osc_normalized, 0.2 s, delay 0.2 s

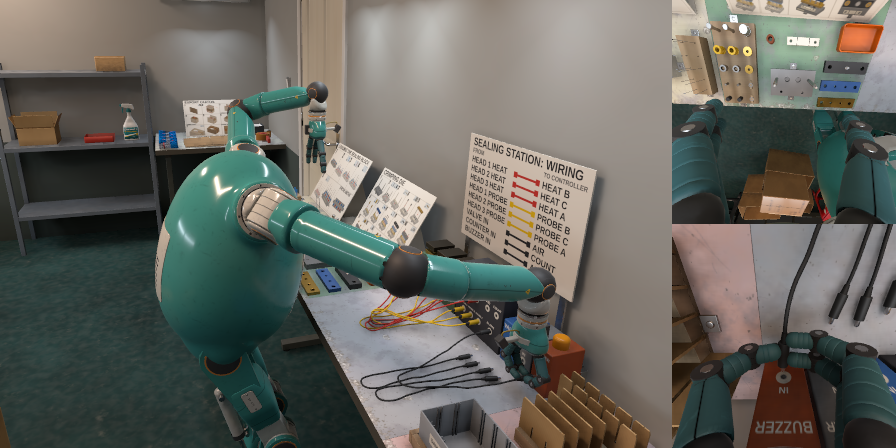R 518 -515 39, 3 0 -100, -6 100 0, 4, tips 0 -11 128, 12 10 130, -12 10 130. L 300 360 337, 0 0 -100, 0 -100 0, 126, tips 0 75 145, 12 -74 147, -12 -74 147. Base. Camera -164 -1268 733, 29 89 -34, 95 -31 1

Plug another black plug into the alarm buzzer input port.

[0.029, 0.004, 0.001, 0.002, 0.005, -0.004, 1.00, 0.000, 0.000, 0.000, 0.000, 0.000, 0.000, 0.000, 0.000, 0.000, 0.000, 0.000, 0.000, 0.000, 0.000, 0.000, -1.00, 0.000, 0.000, 0.000, 0.000, 0.000, 0.000, 0.000, 0.000, 0.000, 0.000, 0.000, 0.000]
